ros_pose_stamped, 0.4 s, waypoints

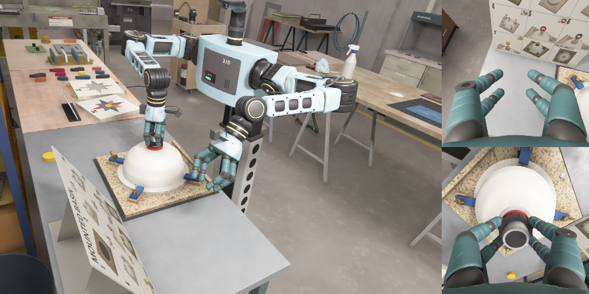R 454 35 159, 1 0 -100, 75 66 1, 38, tips 19 -27 130, 19 28 131, -19 27 131, -19 -26 131. L 555 384 231, 62 -1 -79, -1 -100 0, 38, tips 18 27 131, 19 -27 131, -19 -27 131, -19 27 130. Base. Camera 1048 807 712, -68 -54 -50, -67 73 13
right_pose: {position: {x: 0.4538, y: 0.0351, z: 0.1592}, orientation: {x: 0.415, y: 0.910, z: 0.004, w: 0.003}}
right_gripper: {position: 0.0383}
right_thumb: {thumb_x: 0.0192, thumb_y: -0.0266, thumb_z: 0.1299}
right_index: {index_x: 0.0186, index_y: 0.0280, index_z: 0.1305}
right_middle: {middle_x: -0.0186, middle_y: 0.0272, middle_z: 0.1305}
right_ring: {ring_x: -0.0186, ring_y: -0.0260, ring_z: 0.1305}
left_pose: {position: {x: 0.5545, y: 0.3837, z: 0.2309}, orientation: {x: 0.946, y: -0.005, z: 0.325, w: 0.002}}
left_gripper: {position: 0.0377}
left_thumb: {thumb_x: 0.0182, thumb_y: 0.0269, thumb_z: 0.1306}
left_index: {index_x: 0.0186, index_y: -0.0270, index_z: 0.1308}
left_middle: {middle_x: -0.0186, middle_y: -0.0271, middle_z: 0.1305}
left_ring: {ring_x: -0.0186, ring_y: 0.0267, ring_z: 0.1305}
base: {forward: 0.0000, left: 0.0000, turn_left: 0.000}

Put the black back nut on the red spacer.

right_pose: {position: {x: 0.4537, y: 0.0343, z: 0.1566}, orientation: {x: 0.813, y: 0.583, z: 0.000, w: 0.003}}
right_gripper: {position: 0.0232}
right_thumb: {thumb_x: 0.0182, thumb_y: 0.0015, thumb_z: 0.1188}
right_index: {index_x: 0.0206, index_y: -0.0160, index_z: 0.1066}
right_middle: {middle_x: -0.0166, middle_y: -0.0167, middle_z: 0.1066}
right_ring: {ring_x: -0.0166, ring_y: 0.0168, ring_z: 0.1076}
left_pose: {position: {x: 0.5551, y: 0.3835, z: 0.2307}, orientation: {x: 0.946, y: -0.005, z: 0.325, w: 0.003}}
left_gripper: {position: 0.0375}
left_thumb: {thumb_x: 0.0184, thumb_y: 0.0268, thumb_z: 0.1304}
left_index: {index_x: 0.0186, index_y: -0.0271, index_z: 0.1308}
left_middle: {middle_x: -0.0186, middle_y: -0.0269, middle_z: 0.1305}
left_ring: {ring_x: -0.0186, ring_y: 0.0266, ring_z: 0.1305}
base: {forward: 0.0000, left: -0.0001, turn_left: 0.000}
